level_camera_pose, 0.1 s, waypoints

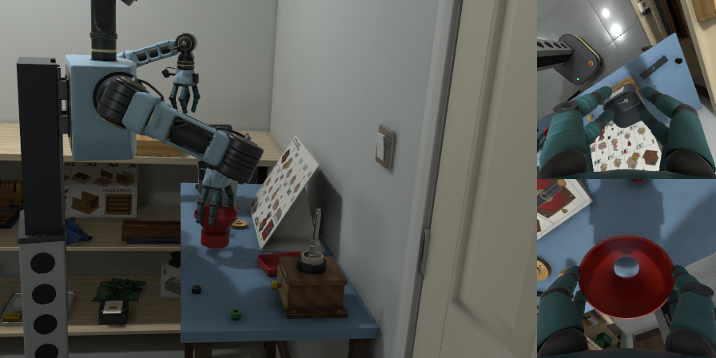R -116 537 1556, 0 100 0, -36 0 -93, 112, tips 19 -66 130, 19 65 131, -19 66 130, -19 -64 131. L -270 317 2004, 0 100 0, 42 0 91, 37, tips 19 26 131, 19 -26 131, -19 -26 131, -19 26 132. Base. Camera 653, 2 27 96, 100 -6 0
R471634639500600500464500407112t500500500i500500500m500500500r500500500 L432579751500600500542500591037t500500500i500500500m500500500r500500500 B500500500

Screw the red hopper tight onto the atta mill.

R473622631500600500464500407101t500515504i500477505m500478505r500520504 L432579751500600500542500591036
